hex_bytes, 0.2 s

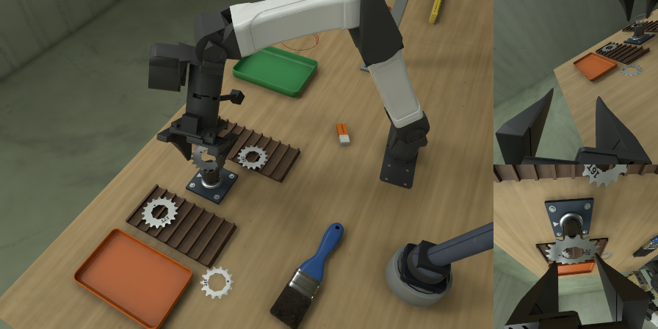R -86 568 453, -16 88 -45, 94 0 -35, 67. L -89 557 31, -67 26 70, 70 55 46, 75. Camera 665, -1 79 61, 100 1 0

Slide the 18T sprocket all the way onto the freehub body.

7F18058177E77E97CF2C2800800800800800800000
